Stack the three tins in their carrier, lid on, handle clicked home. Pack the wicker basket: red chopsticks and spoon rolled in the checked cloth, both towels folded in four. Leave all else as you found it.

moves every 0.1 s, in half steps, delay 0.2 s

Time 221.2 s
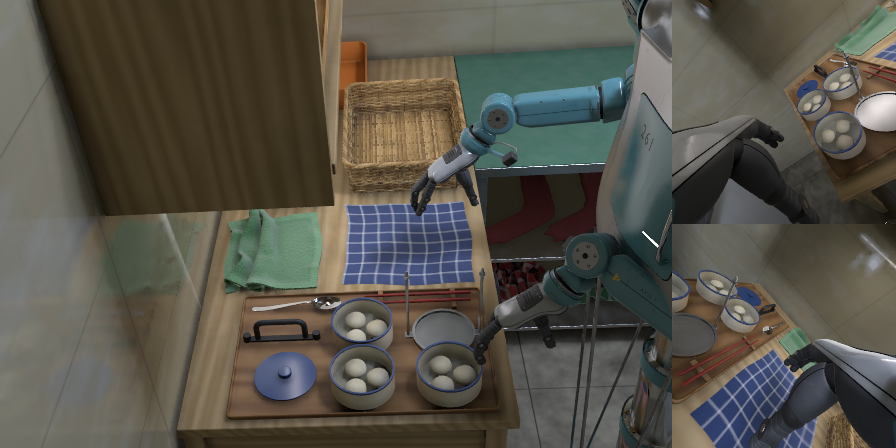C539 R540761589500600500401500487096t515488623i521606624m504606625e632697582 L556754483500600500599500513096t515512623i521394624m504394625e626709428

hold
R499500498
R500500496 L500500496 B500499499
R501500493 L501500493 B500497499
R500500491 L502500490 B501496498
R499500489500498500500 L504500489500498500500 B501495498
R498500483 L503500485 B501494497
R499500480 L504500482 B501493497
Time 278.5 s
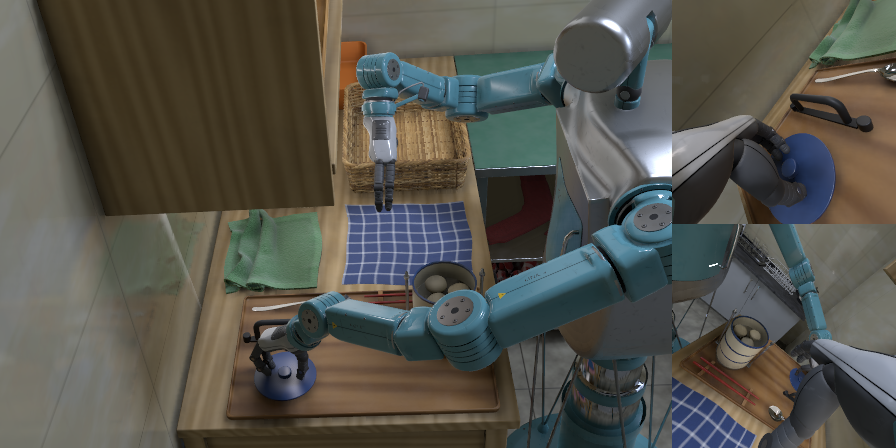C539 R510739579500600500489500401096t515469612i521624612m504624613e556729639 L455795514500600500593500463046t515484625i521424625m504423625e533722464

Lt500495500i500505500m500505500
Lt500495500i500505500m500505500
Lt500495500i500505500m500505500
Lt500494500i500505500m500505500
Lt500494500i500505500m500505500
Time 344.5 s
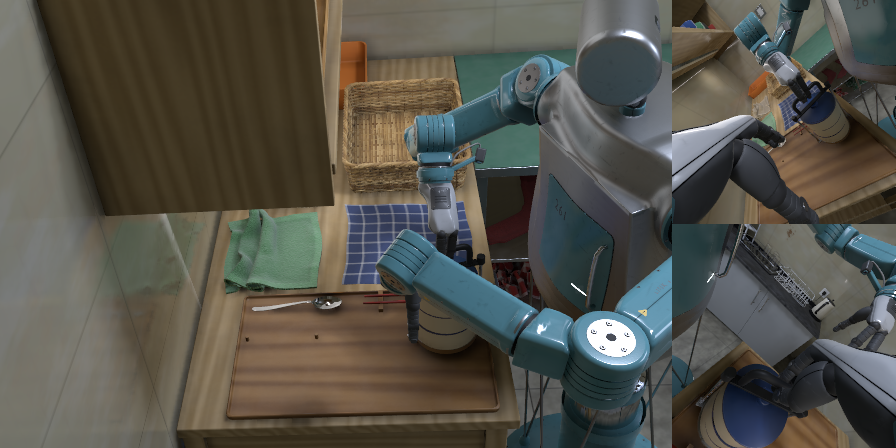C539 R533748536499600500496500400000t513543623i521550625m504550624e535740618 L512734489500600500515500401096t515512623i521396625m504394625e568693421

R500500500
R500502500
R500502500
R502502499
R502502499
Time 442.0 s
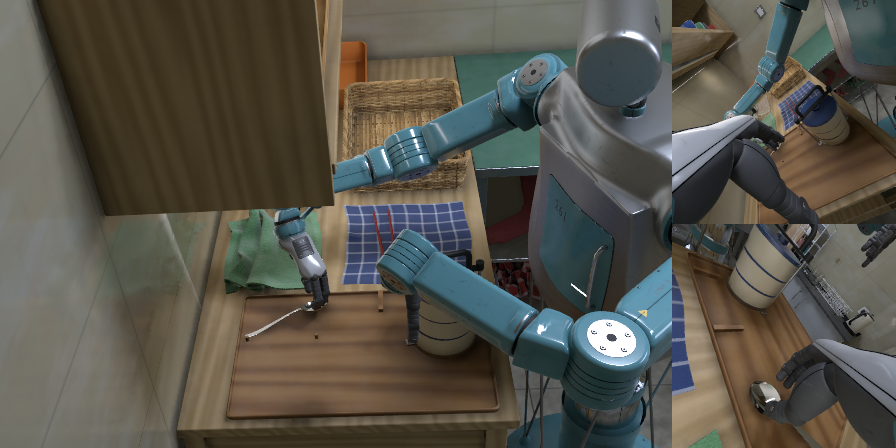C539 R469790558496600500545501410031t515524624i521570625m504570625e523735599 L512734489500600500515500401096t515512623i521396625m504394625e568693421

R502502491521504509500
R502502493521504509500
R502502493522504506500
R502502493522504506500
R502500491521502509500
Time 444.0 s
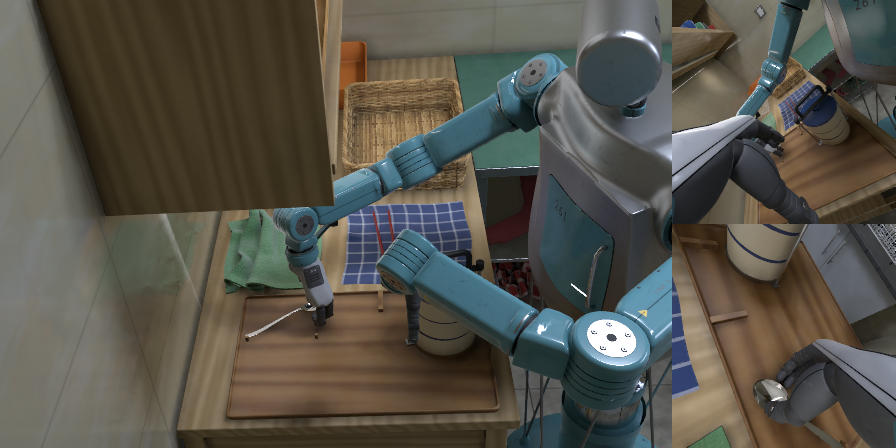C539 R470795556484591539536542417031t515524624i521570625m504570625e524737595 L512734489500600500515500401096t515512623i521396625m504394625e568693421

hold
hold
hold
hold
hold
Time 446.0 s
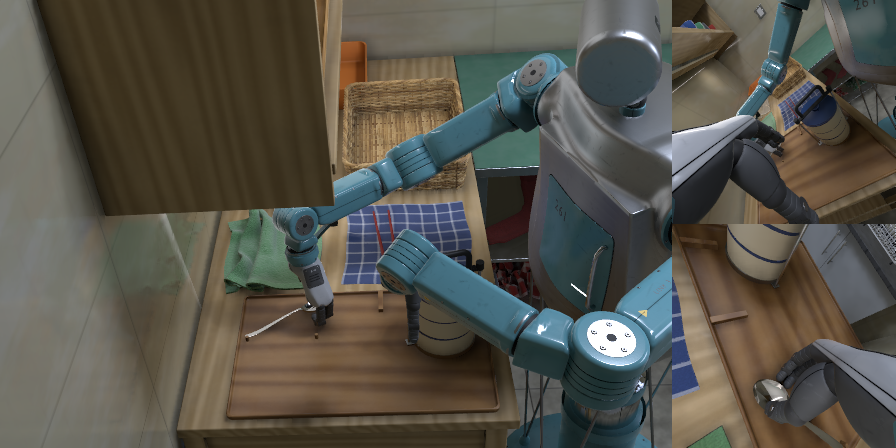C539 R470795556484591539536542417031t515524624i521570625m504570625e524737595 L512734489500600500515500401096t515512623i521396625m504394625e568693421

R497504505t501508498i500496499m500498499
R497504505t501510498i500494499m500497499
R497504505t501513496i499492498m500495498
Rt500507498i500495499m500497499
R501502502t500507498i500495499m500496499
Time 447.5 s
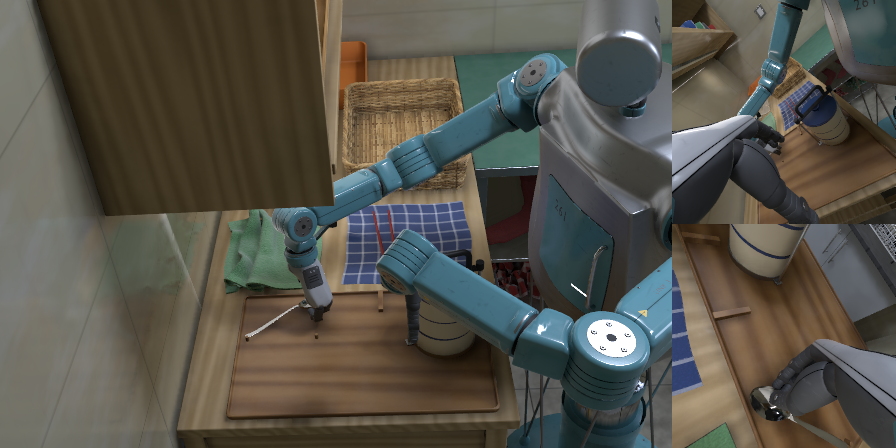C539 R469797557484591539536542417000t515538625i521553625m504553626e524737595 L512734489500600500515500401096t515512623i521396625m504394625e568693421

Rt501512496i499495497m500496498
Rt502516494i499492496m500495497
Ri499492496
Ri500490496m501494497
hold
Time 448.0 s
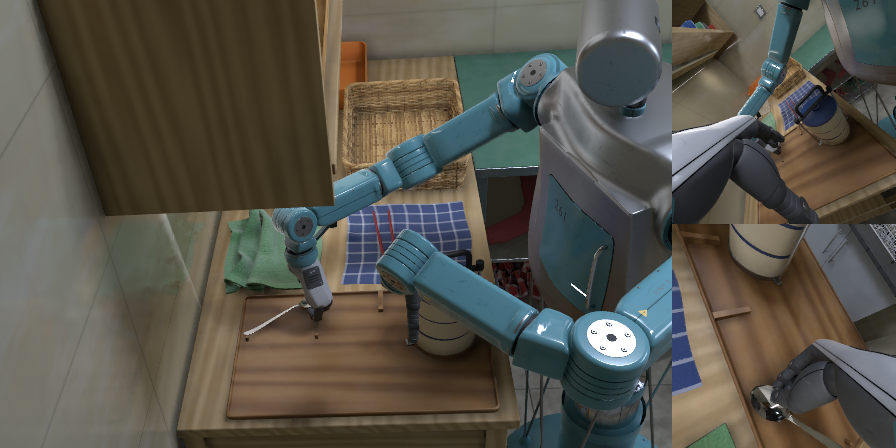C539 R469797557484591539536542417000t515540624i521552625m504552625e524737595 L512734489500600500515500401096t515512623i521396625m504394625e568693421

hold
R500496500
R500492500
R500490500
R500490500
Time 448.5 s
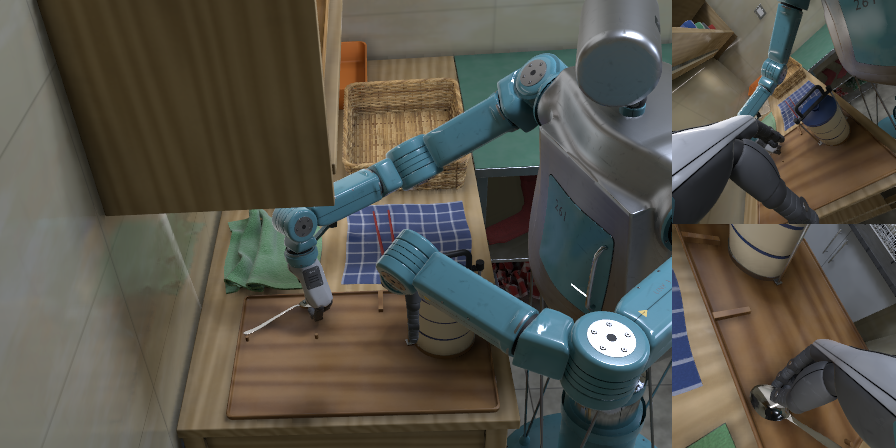C539 R469796557484591539536542417000t516540624i522552625m505552625e524737595 L512734489500600500515500401096t515512623i521396625m504394625e568693421

R500488500
R502484501
R502482501
R502482501
R502482501
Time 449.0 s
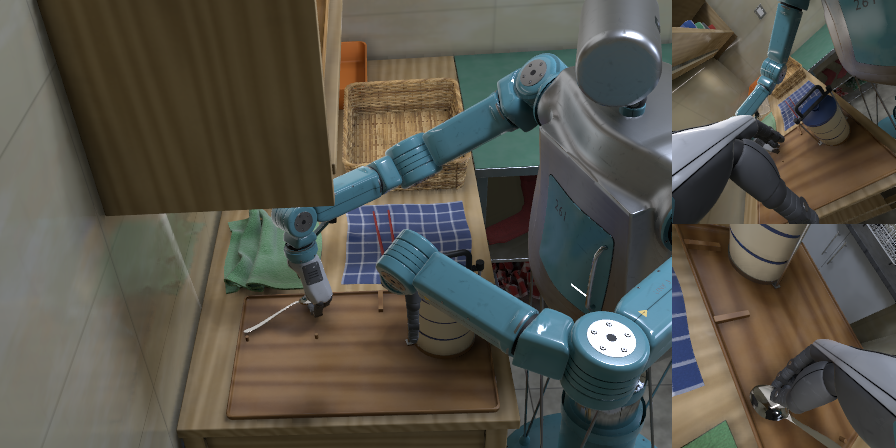C539 R469793557483591539536542417000t516540624i522551625m505552625e524737596 L512734489500600500515500401096t515512623i521396625m504394625e568693421

R502484501
R501490502
hold
hold
hold
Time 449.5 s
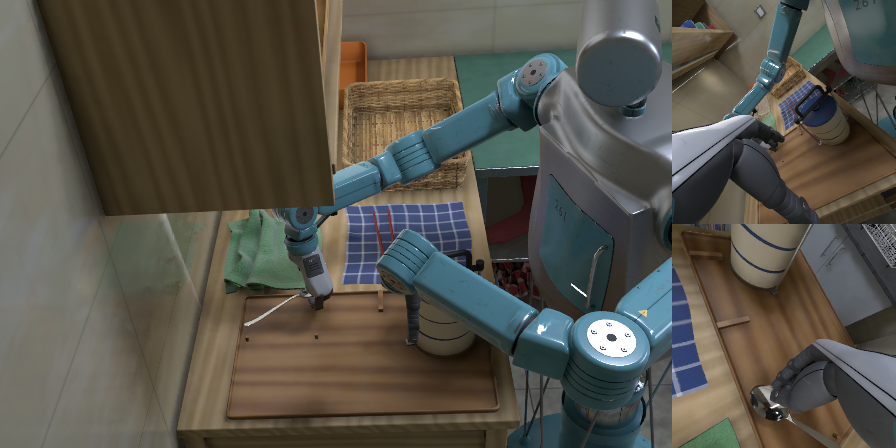C539 R470789558484591539536542417000t516540624i522551625m505552625e524736597 L512734489500600500515500401096t515512623i521396625m504394625e568693421

hold
hold
hold
hold
hold
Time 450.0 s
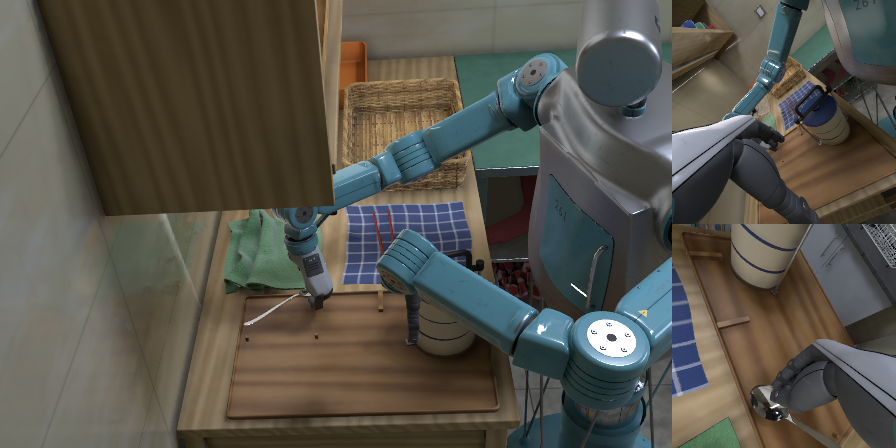C539 R470789558484591539536542417000t516540624i522551625m505552625e524736597 L512734489500600500515500401096t515512623i521396625m504394625e568693421

hold
hold
hold
hold
hold
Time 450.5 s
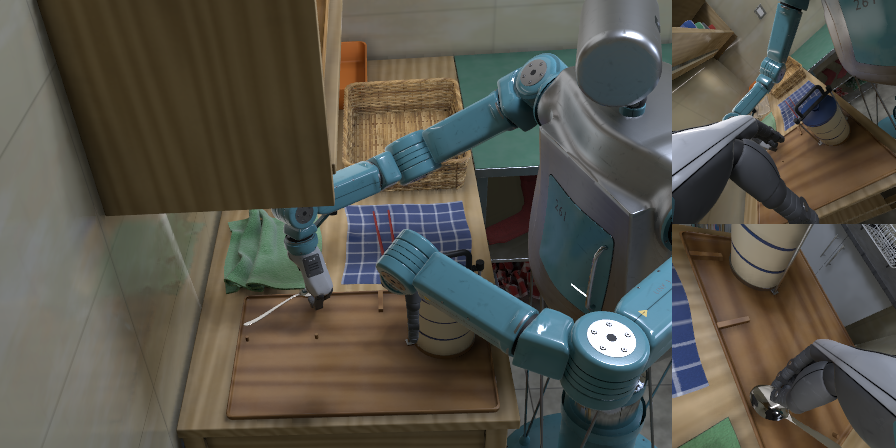C539 R470789558484591539536542417000t516540624i522551625m505552625e524736597 L512734489500600500515500401096t515512623i521396625m504394625e568693421

hold
hold
hold
hold
hold
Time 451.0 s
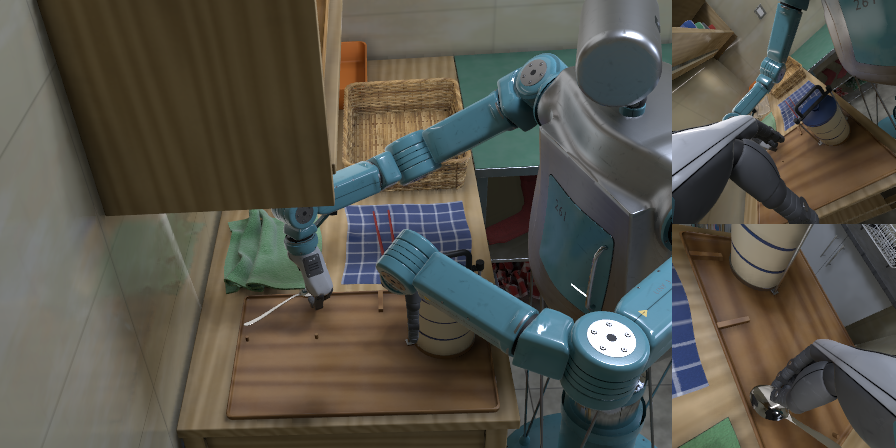C539 R470789558484591539536542417000t516540624i522551625m505552625e524736597 L512734489500600500515500401096t515512623i521396625m504394625e568693421

hold
hold
hold
hold
hold
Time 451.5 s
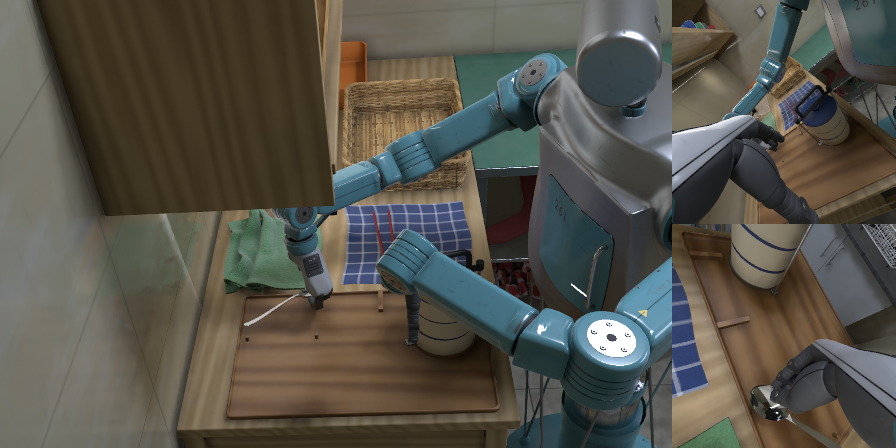C539 R470789558484591539536542417000t516540624i522551625m505552625e524736597 L512734489500600500515500401096t515512623i521396625m504394625e568693421

hold
hold
hold
hold
hold
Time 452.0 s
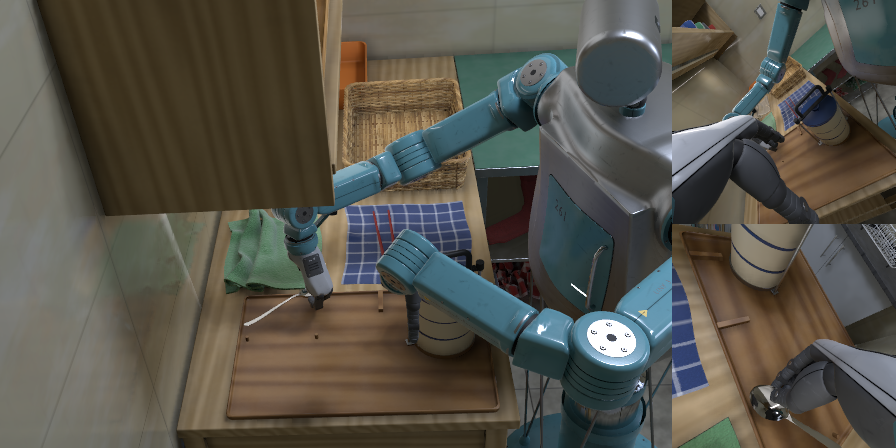C539 R470789558484591539536542417000t516540624i522551625m505552625e524736597 L512734489500600500515500401096t515512623i521396625m504394625e568693421

hold
hold
hold
hold
hold
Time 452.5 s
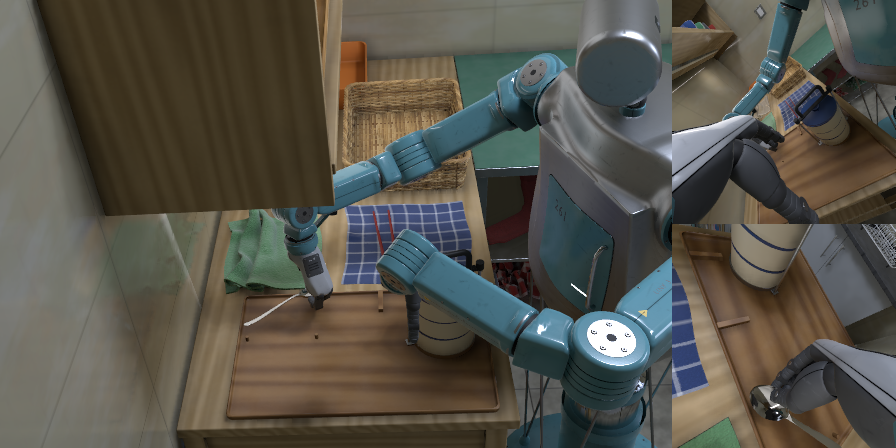C539 R470789558484591539536542417000t516540624i522551625m505552625e524736597 L512734489500600500515500401096t515512623i521396625m504394625e568693421

hold
hold
hold
hold
hold
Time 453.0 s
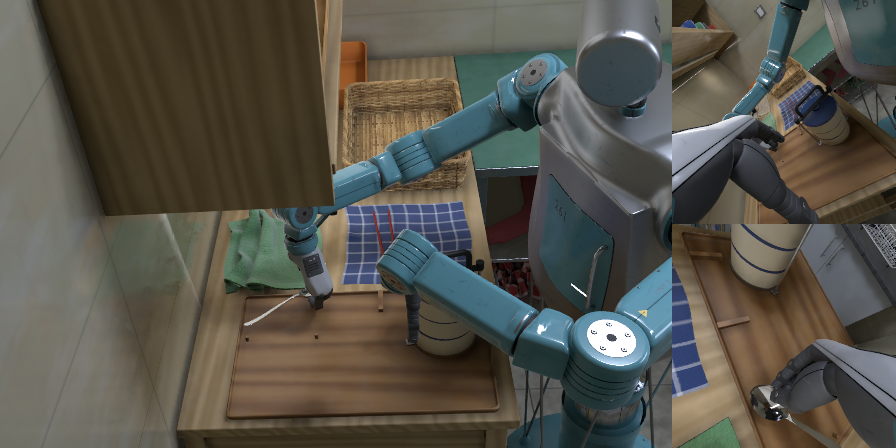C539 R470789558484591539536542417000t516540624i522551625m505552625e524736597 L512734489500600500515500401096t515512623i521396625m504394625e568693421

hold
hold
hold
hold
hold
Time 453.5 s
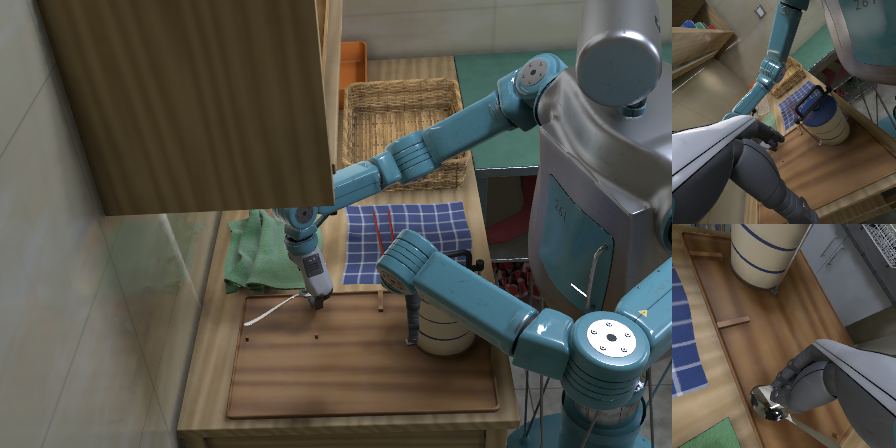C539 R470789558484591539536542417000t516540624i522551625m505552625e524736597 L512734489500600500515500401096t515512623i521396625m504394625e568693421

hold
R505498505504486505500
R510496507505472509500
R513494511507464510500
R513494511507464510500
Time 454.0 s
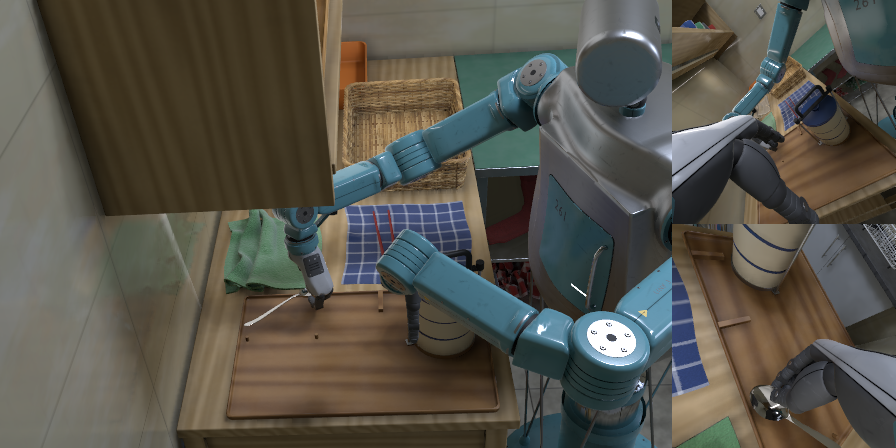C539 R470789558479590539540544420000t516540624i522551625m505552625e525737599 L512734489500600500515500401096t515512623i521396625m504394625e568693421

R513496511505464511500
R513496511505466511500
R511496511507466510500
R511496511507466510500
R512496513505464511500
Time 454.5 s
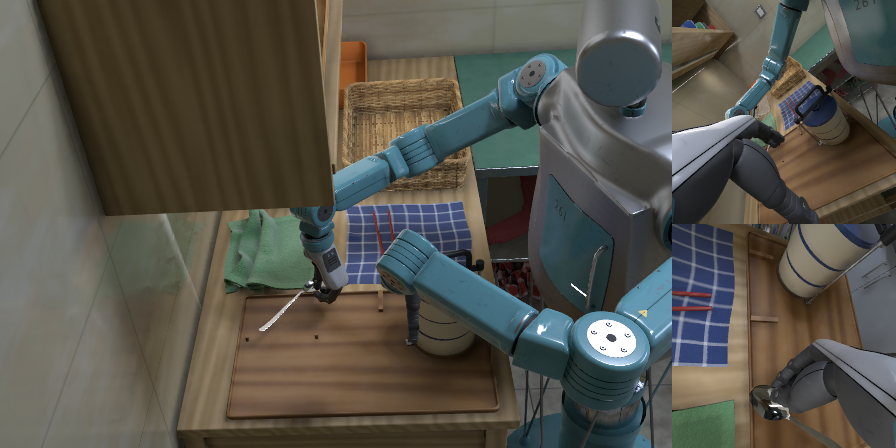C539 R473787561458584533559553439000t516540624i522551625m505552625e527737606 L512734489500600500515500401096t515512623i521396625m504394625e568693421

R512496513505464511500
R511496511507466510500
R511496511507466510500
R511496511505464511500
R512496513505464511500
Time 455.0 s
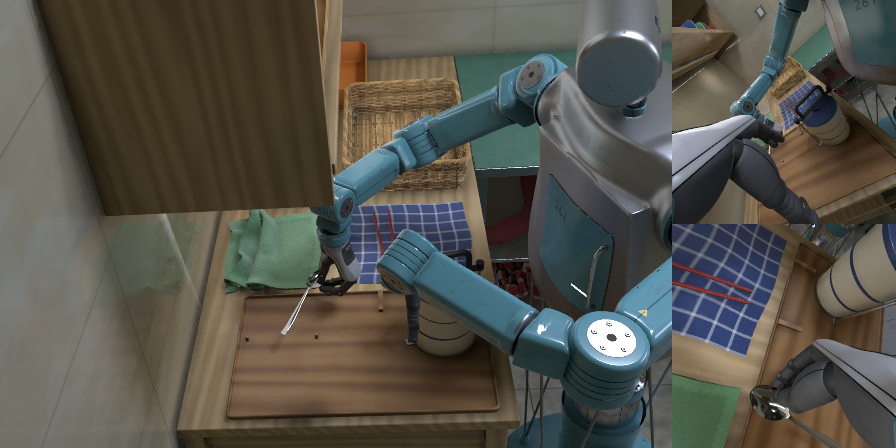C539 R475786564441578521569563463000t516540624i522551625m505552625e530736614 L512734489500600500515500401096t515512623i521396625m504394625e568693421

R510494514505466511500
R510496514507466510500t503514495i498490496
R510496514507466510500
R512496513505464511500
R510496514505464511500
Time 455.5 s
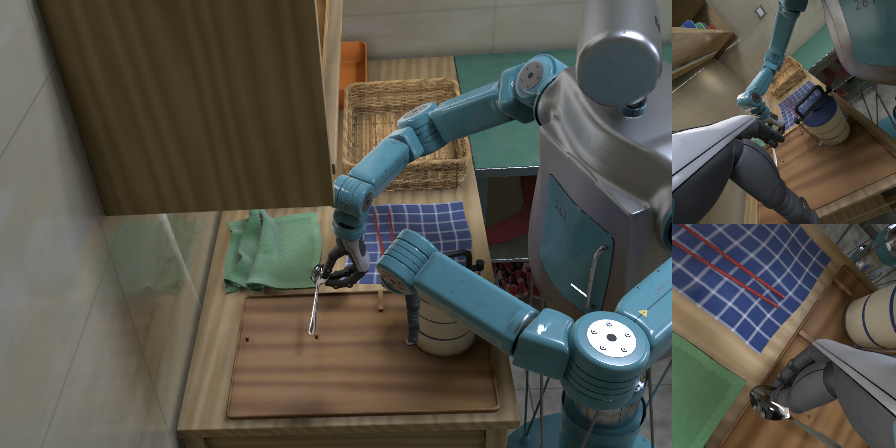C539 R478785566429570504570571490000t516540624i522551625m505552625e533734623 L512734489500600500515500401096t515512623i521396625m504394625e568693421

R510496514505470509500
R514498515504494505500
R521500517502520501500
R524500518500532500500
R524500518500534500500
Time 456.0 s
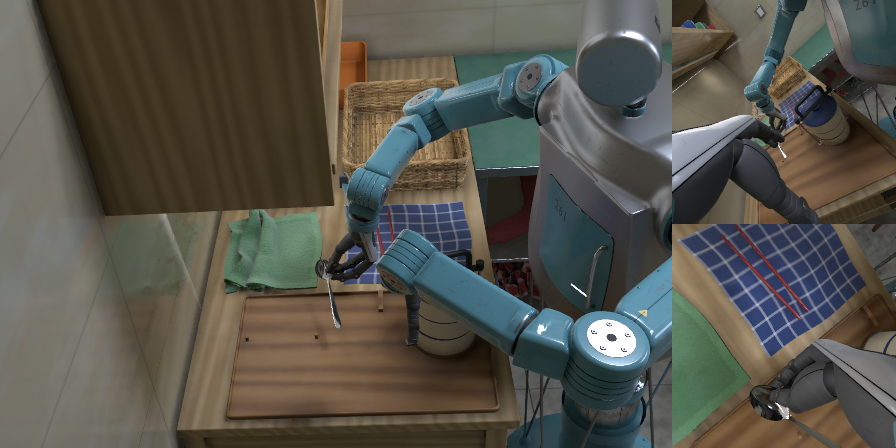C539 R481784570424565493564576506000t516540624i521551625m505552625e536732629 L512734489500600500515500401096t515512623i521396625m504394625e568693421

R524500518500534500500
R524500518500534500500
R522500521500534500500
R522500519500534500500
R522500519500534500500
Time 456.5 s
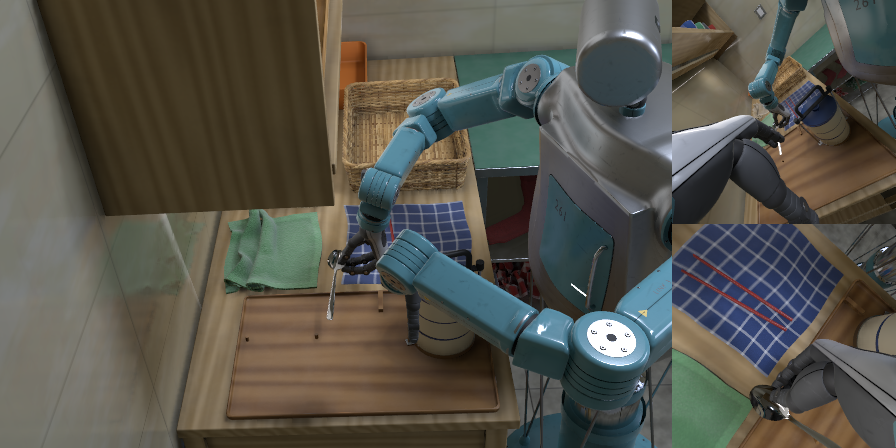C539 R488784576425565516563576486000t516540624i521551625m505552625e538733631 L512734489500600500515500401096t515512623i521396625m504394625e568693421

R524502518500534500500
R522502519500534500500
R522500519502534499500
R522500519502534499500
R520500519500532500500
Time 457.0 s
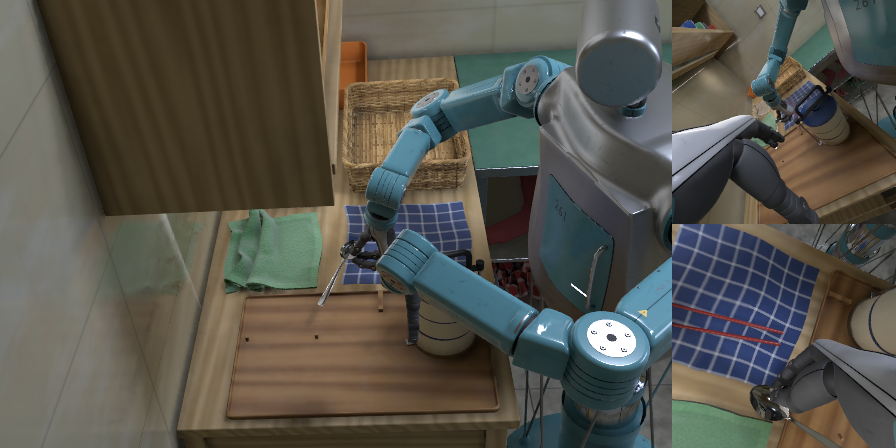C539 R494784582434565539556576467000t516540624i521551625m505552625e540734631 L512734489500600500515500401096t515512623i521396625m504394625e568693421

R517506518500530500500
R517510516500528500500
R514510515500526500500
R515510517500526500500
R515512517500526500500
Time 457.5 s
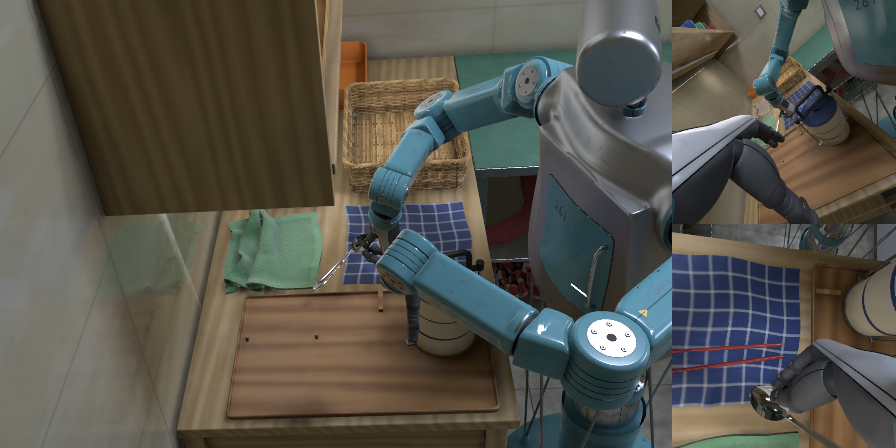C539 R500785587448564556544576453000t516540624i521551625m505552625e542736632 L512734489500600500515500401096t515512623i521396625m504394625e568693421

R515512517500526500500
R515512517500526500500
R515510517500526500500
R514512515500526500500
R514510513500526500500
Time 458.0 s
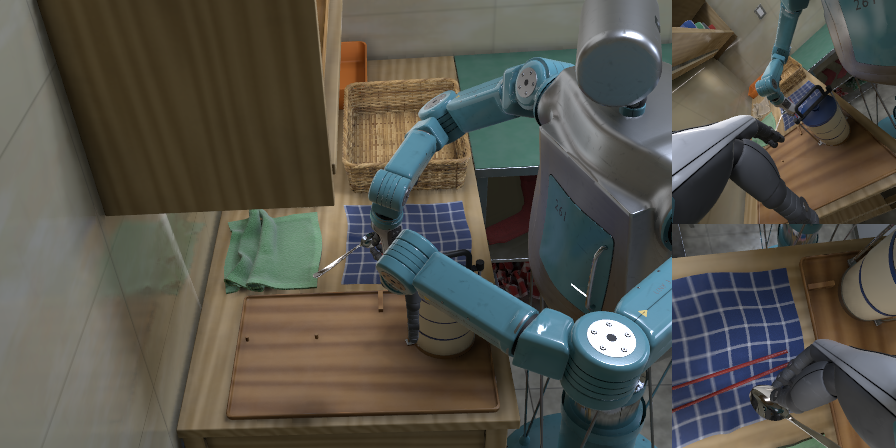C539 R504788592462564567532577444000t516540624i521551625m505552625e545737634 L512734489500600500515500401096t515512623i521396625m504394625e568693421

R508506508500516500500
hold
Rt502515494
R500500500
hold
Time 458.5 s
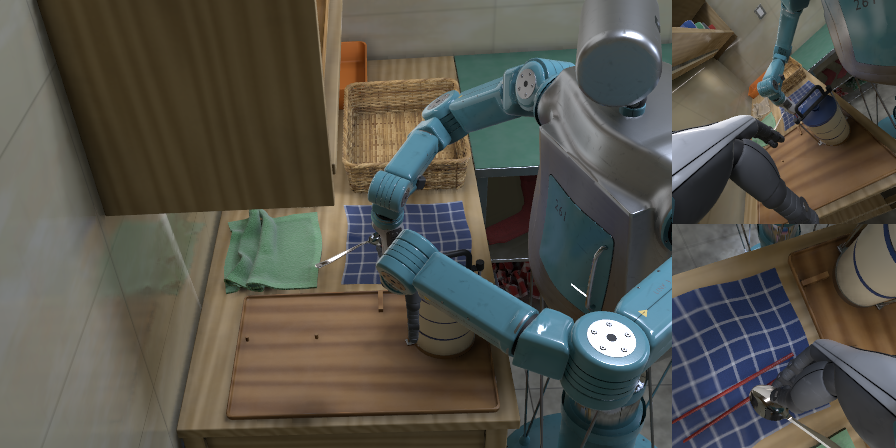C539 R507790595473564571523577440000t516540624i521551625m505552625e546737634 L512734489500600500515500401096t515512623i521396625m504394625e568693421

hold
hold
R498498501496514501500
R496496499494528500500
R496494499492534500500
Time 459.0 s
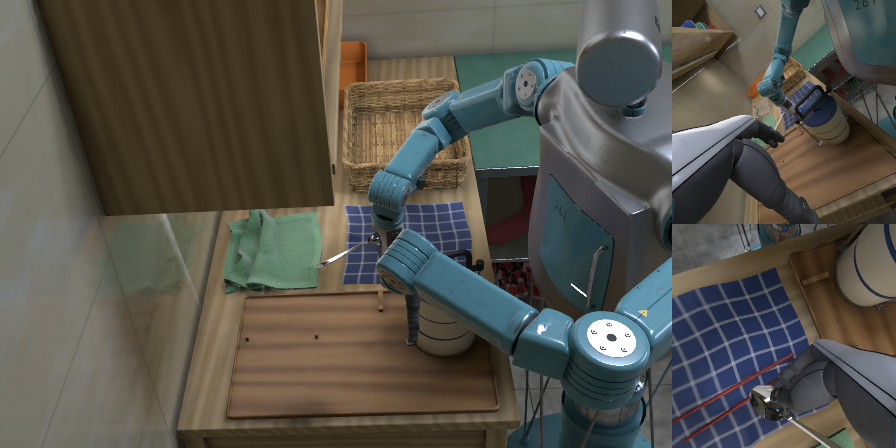C539 R507790595473565571523576440000t516540624i521551625m505552625e546737634 L512734489500600500515500401096t515512623i521396625m504394625e568693421

R496494499492534500500
R496496501492534502500
R496496501492534502500
R496494501492534500500
R496494501492534500500
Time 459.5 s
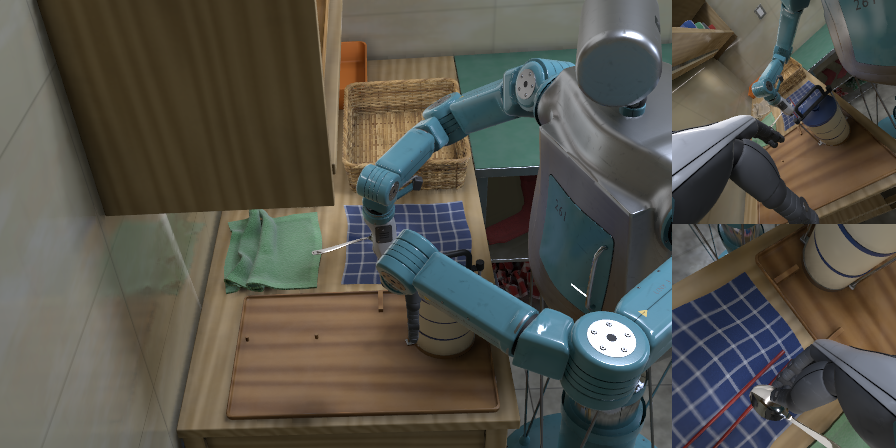C539 R507789595495570571502572430000t516540624i521551625m505552625e547738634 L512734489500600500515500401096t515512623i521396625m504394625e568693421

R496494501492534500500
R496494501492534502500
R496496501492534502500
R497496503492534500500
R497496503492534500500
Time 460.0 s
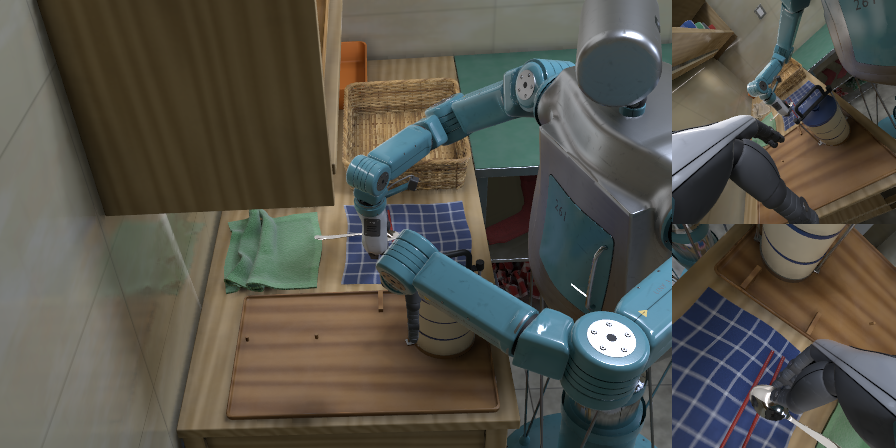C539 R506788595516575564479566428000t516540624i521551625m505552625e548738634 L512734489500600500515500401096t515512623i521396625m504394625e568693421

R497496503492534502500
R497498503493534504500
R497502503495534505500
R499504502497536505500
R499504502497536505500e517512501
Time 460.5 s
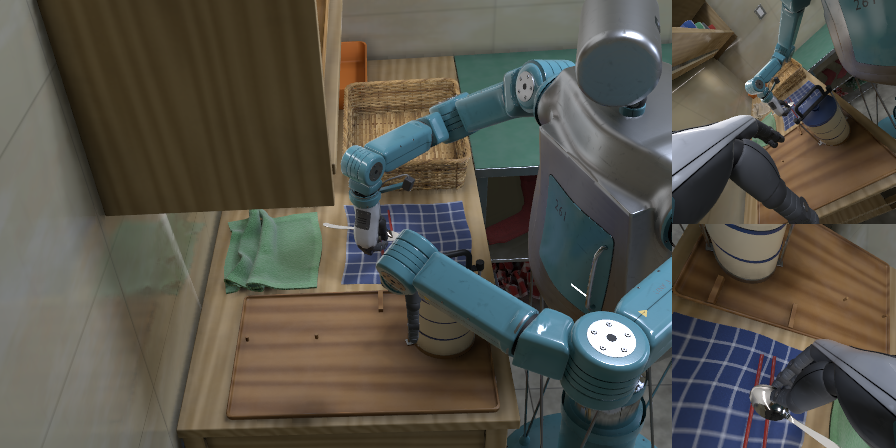C539 R506787595533580550455560434000t516540624i521551625m505552625e551739636 L512734489500600500515500401096t515512623i521396625m504394625e568693421

R499504502495534505500
R501506502496534507500
R499504502496536507500
R499504504497536505500
R501504504497536505500
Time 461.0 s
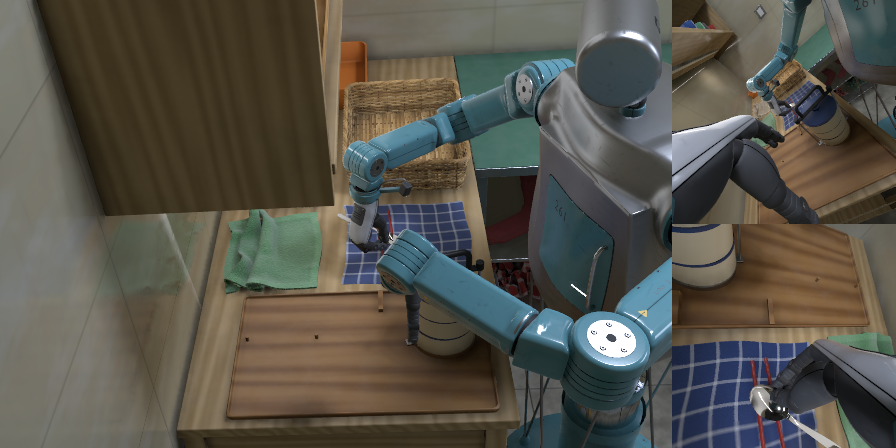C539 R506789595543583535433555450000t516540624i521551625m505552625e556741637 L512734489500600500515500401096t515512623i521396625m504394625e568693421

R501506502495534505500
R501506502496534507500
R501504504498536507500
R501504504497536505500
R501504502497532505500
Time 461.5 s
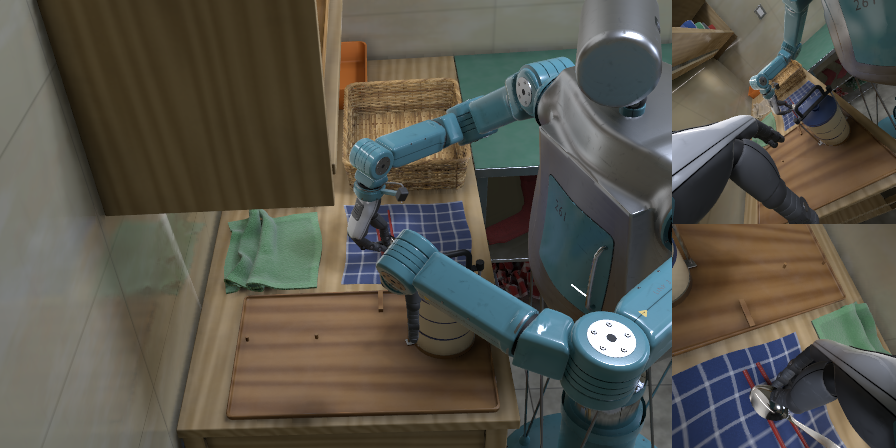C539 R506790595547587517418550473000t516540624i521551625m505552625e561743638 L512734489500600500515500401096t515512623i521396625m504394625e568693421

R501502502497520505500
Rt501514495i499489495
hold
hold
hold
